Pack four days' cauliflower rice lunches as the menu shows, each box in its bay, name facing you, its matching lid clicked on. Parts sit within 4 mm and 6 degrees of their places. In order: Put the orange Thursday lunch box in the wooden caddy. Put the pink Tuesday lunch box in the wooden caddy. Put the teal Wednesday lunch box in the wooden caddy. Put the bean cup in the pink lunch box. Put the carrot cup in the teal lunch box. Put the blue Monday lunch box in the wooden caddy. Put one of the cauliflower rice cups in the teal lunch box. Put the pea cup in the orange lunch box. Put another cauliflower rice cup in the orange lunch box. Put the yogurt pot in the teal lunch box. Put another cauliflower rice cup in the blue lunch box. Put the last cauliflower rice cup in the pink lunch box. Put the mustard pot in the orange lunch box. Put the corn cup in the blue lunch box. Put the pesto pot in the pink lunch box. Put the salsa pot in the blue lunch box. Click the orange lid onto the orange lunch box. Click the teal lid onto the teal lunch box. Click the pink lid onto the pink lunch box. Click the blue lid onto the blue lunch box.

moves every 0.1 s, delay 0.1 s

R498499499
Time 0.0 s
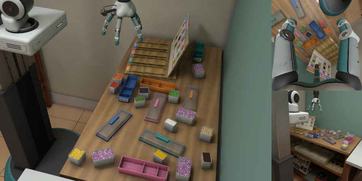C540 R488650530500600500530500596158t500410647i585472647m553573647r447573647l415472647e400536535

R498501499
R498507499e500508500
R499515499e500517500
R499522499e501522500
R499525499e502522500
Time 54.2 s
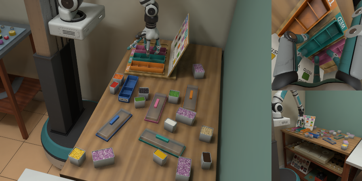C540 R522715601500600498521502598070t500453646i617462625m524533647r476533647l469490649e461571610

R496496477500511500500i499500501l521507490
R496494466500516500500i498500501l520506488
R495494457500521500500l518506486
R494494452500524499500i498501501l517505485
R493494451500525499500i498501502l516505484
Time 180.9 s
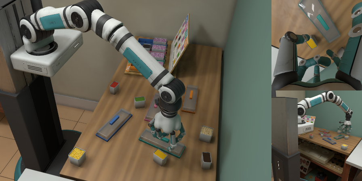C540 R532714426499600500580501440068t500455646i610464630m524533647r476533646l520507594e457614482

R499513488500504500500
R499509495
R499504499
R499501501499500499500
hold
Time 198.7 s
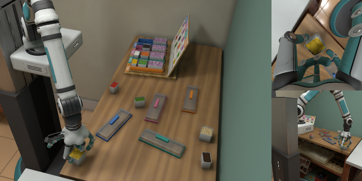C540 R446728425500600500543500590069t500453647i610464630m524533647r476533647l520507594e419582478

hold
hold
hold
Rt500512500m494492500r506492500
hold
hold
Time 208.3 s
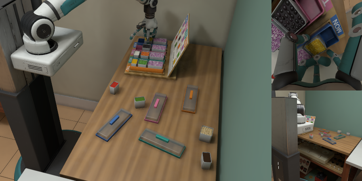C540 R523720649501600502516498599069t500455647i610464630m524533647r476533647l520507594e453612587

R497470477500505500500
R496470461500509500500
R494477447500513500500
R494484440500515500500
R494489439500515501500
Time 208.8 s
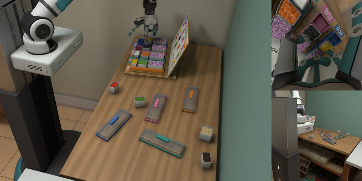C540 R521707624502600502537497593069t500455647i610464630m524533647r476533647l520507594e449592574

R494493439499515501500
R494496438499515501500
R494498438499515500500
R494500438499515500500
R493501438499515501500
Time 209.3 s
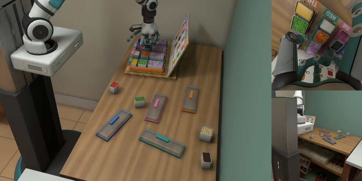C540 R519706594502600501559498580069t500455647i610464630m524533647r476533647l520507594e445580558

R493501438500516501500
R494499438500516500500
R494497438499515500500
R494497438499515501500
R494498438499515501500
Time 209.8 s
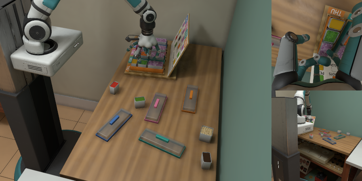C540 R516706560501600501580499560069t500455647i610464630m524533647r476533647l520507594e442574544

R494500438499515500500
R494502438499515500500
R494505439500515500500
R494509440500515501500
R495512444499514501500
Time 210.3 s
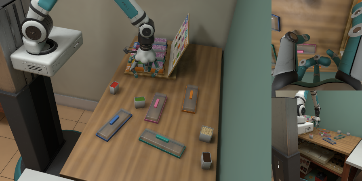C540 R513709527500600501594499535069t500455647i610464630m524533647r476533647l520507594e442573530

R495515450499512500500
R496517462499509499500
R497518474499507500500
R498516486
R498512494
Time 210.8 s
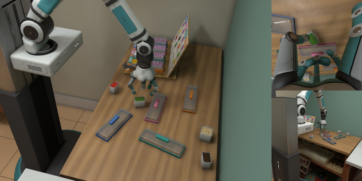C540 R512718509500600500598500520069t500455647i610464630m524533647r476533647l520507594e447578521

R498506498
hold
R499499500500501500500
hold
hold
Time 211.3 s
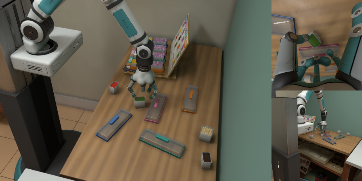C540 R512720508500600500598500519069t500455647i610464630m524533647r476533647l520507594e448579521

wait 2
Rt500488500m494491500r506492500
Rt500486500m492489501r509489500
Rm492489500
Rr505494499
hold
Rt500499500
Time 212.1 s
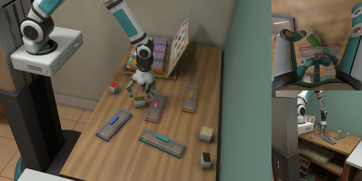C540 R512720508500600500598500519059t500442647i610464630m516522647r484522647l520507594e448579521

hold
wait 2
R499504498500499499500
R500510498
R500514498
R500516499
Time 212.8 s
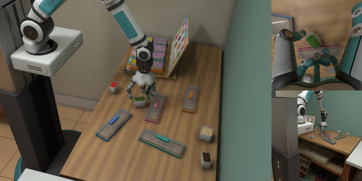C540 R512724508500600500598500520059t500441647i610464630m516521647r484522646l520507594e450581520

R499513499
R499509500
R499504500
hold
hold
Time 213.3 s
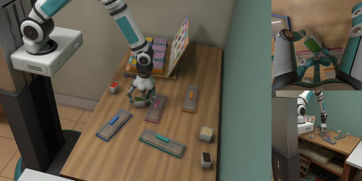C540 R512728508500600500598500520059t500441647i610464630m516521647r484522646l520507594e453583520

hold
R499499499t500512500m494492500r506491500
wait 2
Rt500504500
Rt500505499m497495498r503496499
Rt500507499m496494498r504494499
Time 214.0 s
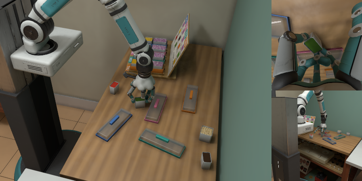C540 R512728508500600500598500520041t500451647i610464630m511515647r489515647l520507594e453583520

Rt500509498m495492497r505493498
Rt500511497m495492496r505492496
Rt500513497m495491495r505492495
Rt500514496m495491494r504492494
hold
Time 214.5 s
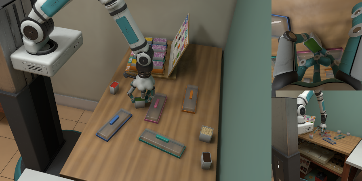C540 R512728508500600500598500520038t500451647i610464630m509513647r491514647l520507594e453583520

hold
R499492500
R499483502500499500500
R498474514500496500500
R498469527500492500500
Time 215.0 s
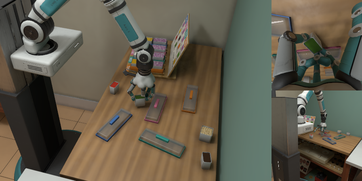C540 R512722510500600500597500522038t500452646i610464630m509514647r491514647l520507594e450580522

R497470541500488500500
R497475551500486500500
R497480556500485500500
R497483557501484500500
R497485557501484500500
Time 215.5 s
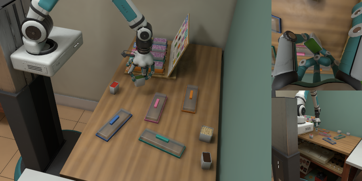C540 R511710538501600500588500547038t500452646i610464630m509514647r491514647l520507594e441572535

R497487557501484500500
R497489557501483500500
R497491557501483500500
R497490558500484500500
R497489558500484500500
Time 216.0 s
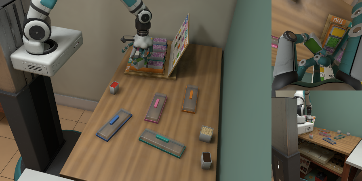C540 R510704569501600500570500572038t500452646i610464630m509514647r491514647l520507594e439572547

R496488557501484500500
R497488557501484500500
R497489557501484500500
R497492558501483500500
R497496558501483500500
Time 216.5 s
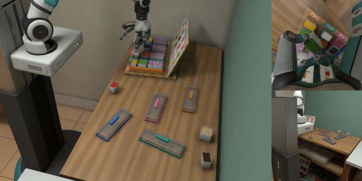C540 R509699601500600500545500590038t500452646i610464630m509514647r491514647l520507594e438575560

R497499557501484500500
R496504553500485500500
R497509547500487500500
R497514535501490500500
R498516523501493500500
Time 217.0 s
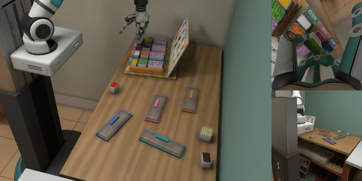C540 R508703628500600500520500598038t500452646i610464630m509514647r491514647l520507594e442585574

R498514512501496500500
R499510505
R499505500
hold
hold
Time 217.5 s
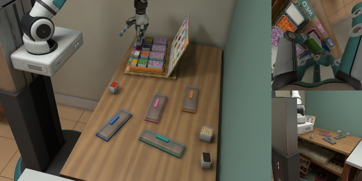C540 R508708632500600501517499599038t500452646i610464630m509514647r491514647l520507594e443588576

R499498499500500499500
hold
hold
hold
R499502500500499501500
R500507500500499502500
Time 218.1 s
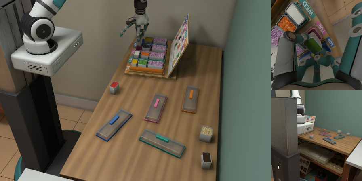C540 R508709632500600501516499599038t500452646i610464630m509514647r491514647l520507594e443589577

R500514500500499502500
R499518499
R498517499
R498515499
R499513499
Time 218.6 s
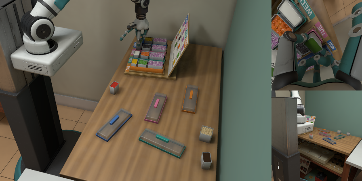C540 R508718632498600500515500599038t500452646i610464630m509514647r491514647l520507594e447594579

R499513499
R499511499
R499508500
R499504500
hold
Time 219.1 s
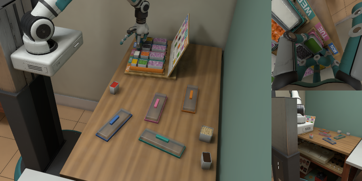C540 R508723632498600501515500599038t500452646i610464630m509514647r491514646l520507594e448597580

R498500499t500502501m501499500r500499501
Rt500504501
Rt500491500m506507500r493509500
Rt500484498m506508499r493508499
Rt500477495m506509499r493508499
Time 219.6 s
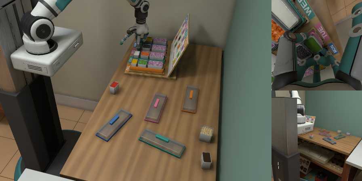C540 R508724632498600501515500599050t500443647i610464630m513517646r488517646l520507594e448597580

Rt500492498m506510499r494508498
Rt500503500m502503500r497504500
Rt500509502m500499501r500501501
Rt500507502m498497501r501499502
Rr502498501
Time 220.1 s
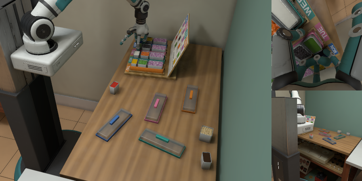C540 R508724632498600500515500599062t500439646i610464630m516523647r483523646l520507594e448597580

hold
hold
hold
R499492499
R498484498
R496475491500501500500
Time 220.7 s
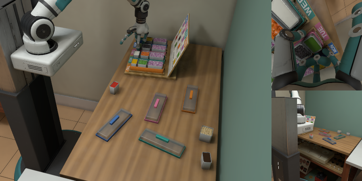C540 R508721632498600501515500599059t500441647i610464630m515522647r484522646l520507594e447595579

R493470482500502500500
R488471467500503500500
R483476452500504500500
R480483444499505500500
R479489442499506500500
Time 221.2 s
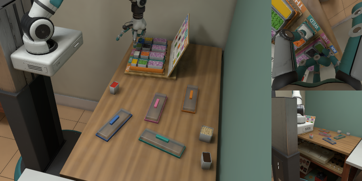C540 R502708612499600501521500598059t500441647i610464630m515522647r484522646l520507594e439579566

R479495441499506500500
R479498441499505500500
R479499441499505500500
R479499441500506499500
R479499441500506499500
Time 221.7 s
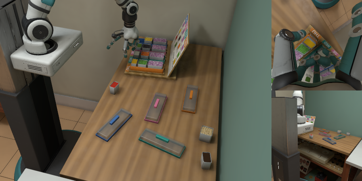C540 R491707580500600501532499595059t500441647i610464630m515522647r484522646l520507594e429568551

R479500441499505500500
R479503441499505500500
R480508442499505500500
R482513448499505500500
R484516456499504500500
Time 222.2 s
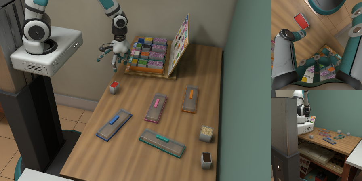C540 R480710550500600501541499591059t500441647i610464630m515522647r484522646l520507594e423563539

R488518467499503500500
R492518478499502500500
R496515488
R497511494499501500500
R498505498
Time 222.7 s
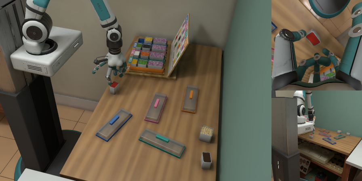C540 R477719539500600500544500590059t500441647i610464630m515522647r484522646l520507594e429566535

R499501499
hold
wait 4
R499500500
hold
hold
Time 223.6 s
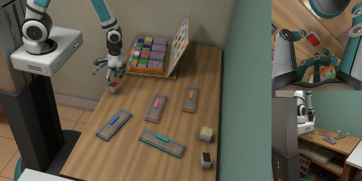C540 R477719539500600500544500590059t500441647i610464630m515522647r484522646l520507594e430566536

hold
R500505499
R501511499
R501515500
R500516500
R499514499
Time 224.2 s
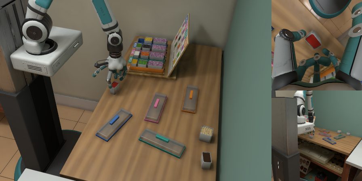C540 R477725539500600500544500590059t500441647i610464630m515522647r484522646l520507594e437569536

R499510499501499499500
hold
R498501499500500500500
R499499500
R499499500
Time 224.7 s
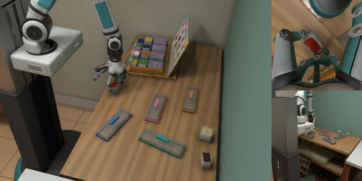C540 R477728539500600500544500590059t500441647i610464630m515522647r484522646l520507594e439571536

Rt500512500m494491500r506491500
hold
hold
Rt500505500
Rt500505499m497496499r503496499
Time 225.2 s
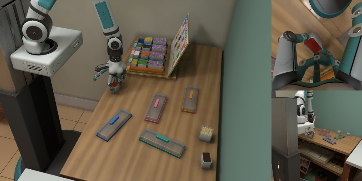C540 R477728539500600500544500590041t500450647i610464630m511515647r489515647l520507594e439571536

Rt500508499m496494498r504495499
Rt500510498m496493497r505494498
Rt500511497m495492495r505493496
Rt500513497m495491494r505492495
Rt500514496m495491493r505492493
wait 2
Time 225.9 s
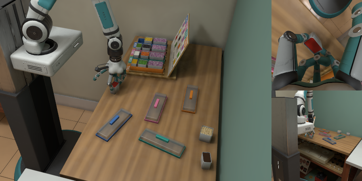C540 R477728539500600500544500590038t500452647i610464630m510514646r491514646l520507594e439571536

hold
R499492500
R500484502
R503475513500499500500
R507469527500498500500
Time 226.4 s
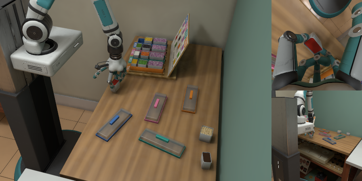C540 R478721543500600500543500590038t500452646i610464630m510514646r491514646l520507594e434568537

R512469542500497500500
R515473552500496500500
R517477557501495500500
R517481559501495500500
R517485559501495500500
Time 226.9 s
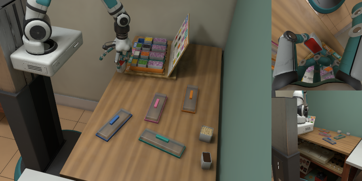C540 R486709569500600500536500593038t500452646i610464630m510514646r491514646l520507594e427566547

R517487560501495500500
R517488560501496500500
R517488560501496500500
R517488560501495500500
R517487560501495500500
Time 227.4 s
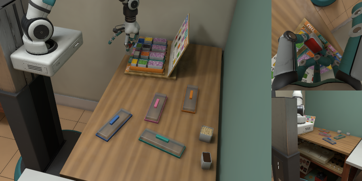C540 R496703603500600500528500596038t500452646i610464630m510514646r491514646l520507594e433572560

R517488560501495500500
R517490560501495500500
R517495560500496499500
R517500559500496499500
R516505555501495500500
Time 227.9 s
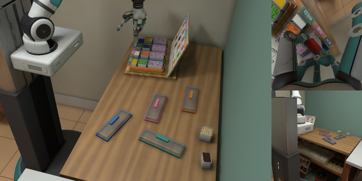C540 R506699636500600499520501598038t500452646i610464630m510514646r491514646l520507594e440586577

R514509548501496500500
R510514536501497499500
R506516524
R503514512501499499500
R501510505
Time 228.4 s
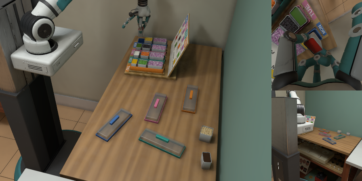C540 R511707654500600499515501599038t500452646i610464630m510514646r491514646l520507594e446602587

R499505501
hold
hold
R499498499
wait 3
R499501499499500501500
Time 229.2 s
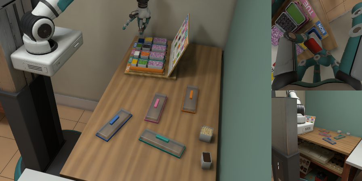C540 R512709654500600500515500599038t500452646i610464630m510514646r491514646l520507594e446603588

R499505499498500502500
R500513499
R500518500
R498518499
R498515499
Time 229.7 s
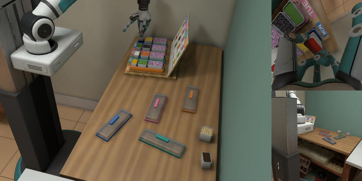C540 R512715654498600498515502599038t500452646i610464630m510514646r491514646l520507594e448608590

R498514499
R499513499
R499511500
R499509499
R499504499
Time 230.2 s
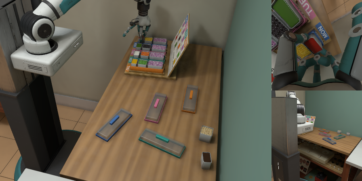C540 R512723654498600498515502599038t500452646i610464630m510514646r491514646l520507594e449612591

hold
Rt500502500m500499501r498499501
Rt500503501m500498502r498498503
Rt500492500m506507501r492508501
Rt500487499m507508499r493508499
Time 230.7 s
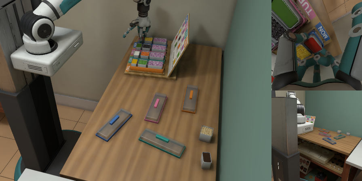C540 R512723654499600498515502599041t500449647i610464630m510514647r490514647l520507594e449612591

Rt500483497m507508499r494508499
Rt500494499m506509499r495509499
Rt500503500
Rt500507501m500501500r499501500
Rm499498501r501498501
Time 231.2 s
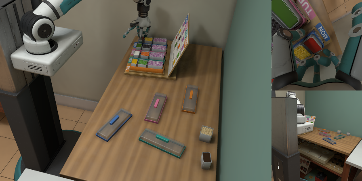C540 R512724654498600498515502599064t500440646i610464630m518525645r483525645l520507594e449612591

Rm498497501
Rr501498501
hold
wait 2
R498492499
R499484498
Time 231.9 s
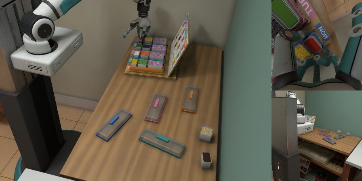C540 R512723654498600498515502599058t500442646i610464630m516522646r484522647l520507594e449611591

R501475492500502500500
R503470483500505500500
R507471468500509500500
R510477454500513500500
R513483447500516500500
